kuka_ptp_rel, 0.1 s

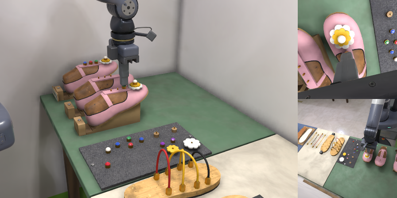R joints 15 40 90 0 50 0, 495 -116 141, 1 -1 -100, -26 -97 0, 0. Torso joints 549. Camera -65 -781 508, 64 63 -44, 71 -70 2

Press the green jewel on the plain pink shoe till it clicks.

PTP_REL {A1 -0.03, A2 0.58, A3 0.03, A4 -0.01, A5 -0.61, A6 0.03}
